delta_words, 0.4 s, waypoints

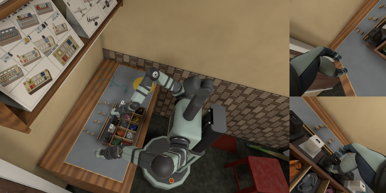R -105 1129 599, -2 100 -3, -95 -1 31, 33, tips 12 16 104, 20 62 105, 5 62 106, -8 34 54. L -147 1064 307, 0 100 0, 98 0 -21, 32, tips 13 -17 104, 20 -62 105, 5 -62 106, -8 -34 55. Base. Camera 1224, 8 81 58, 99 -10 0

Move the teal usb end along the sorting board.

R right 11 up 43 away 36 ccw 1 close 1t500500500i500500500m500500500r500500501 L right 0t500500500i500500500m500499499r500500500 B500500500
